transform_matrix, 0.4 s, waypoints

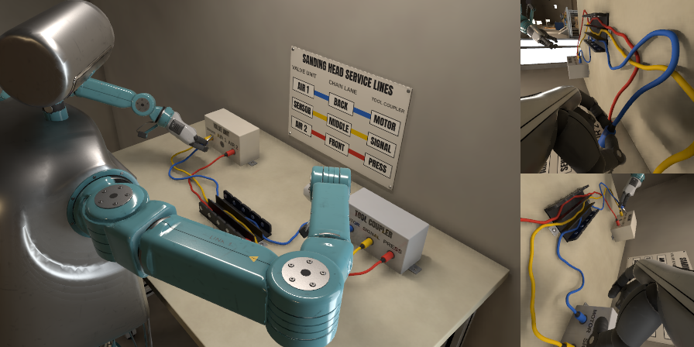R 522 -284 141, 50 -13 -85, 25 97 0, 21, tips 16 22 106, 17 71 108, 6 44 74. L 553 268 61, 73 -1 -68, 0 100 0, 4, tips 19 -33 106, 20 -58 108, 6 -45 62. Base. Camera -93 -777 774, 53 64 -56, 77 -64 0
right matrix: -0.828 0.248 0.503 0.522 0.211 0.969 -0.130 -0.284 -0.520 -0.001 -0.854 0.141; gripper: 0.021; thumb: 0.016 0.022 0.106; index: 0.017 0.071 0.108; middle: 0.006 0.044 0.074
left matrix: -0.683 0.003 0.730 0.553 0.000 1.000 -0.005 0.268 -0.730 -0.004 -0.683 0.061; gripper: 0.004; thumb: 0.019 -0.033 0.106; index: 0.020 -0.058 0.108; middle: 0.006 -0.045 0.062
base: 0.000 0.000 0.000

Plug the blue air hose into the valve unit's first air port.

right matrix: -0.828 0.248 0.504 0.522 0.211 0.969 -0.130 -0.284 -0.520 -0.001 -0.854 0.141; thumb: 0.017 0.022 0.106
left matrix: -0.719 0.003 0.695 0.555 0.005 1.000 0.001 0.269 -0.695 0.004 -0.719 0.055; gripper: 0.000; thumb: 0.020 -0.044 0.100; index: 0.021 -0.044 0.099
